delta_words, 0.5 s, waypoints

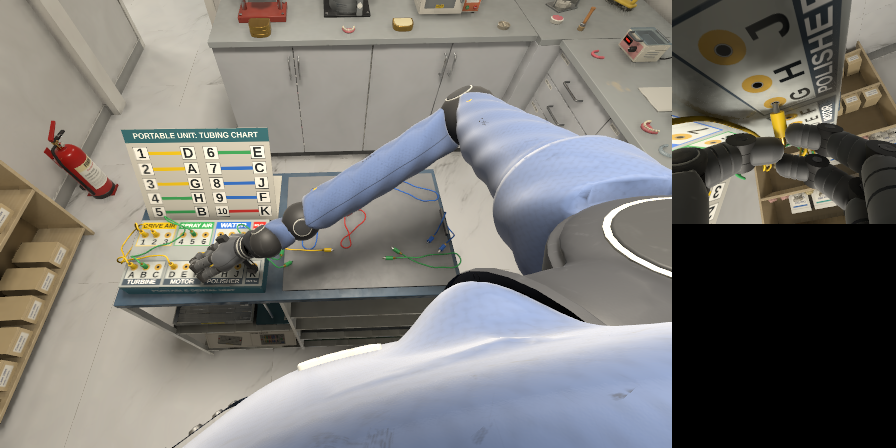R -373 807 379, -80 59 10, -32 -28 -91, 0, tips 0 -12 159, 15 10 160, -15 3 160. Base. Head -25 58. Camera 901, 0 85 52, 100 0 0

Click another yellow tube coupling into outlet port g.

R right 19 up 2 near 6 tipaway 0t500505497i500495498m500497499 E501500
